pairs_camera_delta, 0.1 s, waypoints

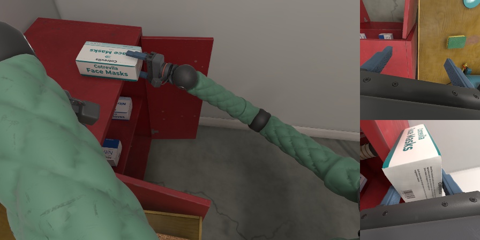R -179 -210 836, -95 -28 15, 5 -60 -80, 71. L -210 62 410, -4 60 80, -30 76 -58, 110. Camera 1037, 4 -60 -80

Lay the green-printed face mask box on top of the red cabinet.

R: position x=+0 y=+1 z=-1 rotation rx=-0.1 ry=+0.4 rz=-0.3 grip=+39 | L: position x=-1 y=+0 z=+0 rotation rx=+0.1 ry=+0.0 rz=+0.0
